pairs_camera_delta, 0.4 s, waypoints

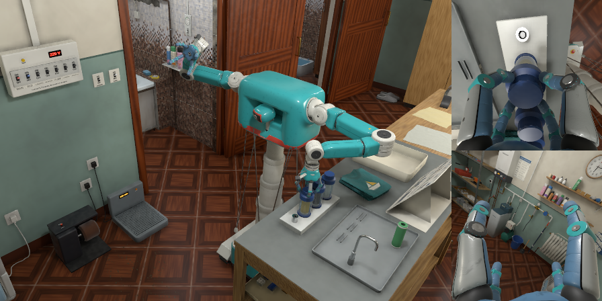R -203 -436 1766, -32 54 -77, -89 10 44, 126, tips 0 -73 123, 72 0 123, 0 72 123, -72 0 123. L 369 181 1667, -2 85 53, -100 -6 6, 52, tips 0 33 123, 33 0 123, 0 -33 123, -33 0 123. Base. Camera 1996, 2 -85 -52

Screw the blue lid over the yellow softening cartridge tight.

R: position x=+0 y=+0 z=+0 middle middle_x=+0 middle_y=+0 middle_z=+0 | L: position x=+0 y=+1 z=+0 rotation rx=+0.0 ry=+0.2 rz=+0.1 grip=-11 thumb thumb_x=+0 thumb_y=-6 thumb_z=+0 index index_x=-5 index_y=+0 index_z=+0 middle middle_x=+0 middle_y=+6 middle_z=+0 ring ring_x=+5 ring_y=+0 ring_z=+0
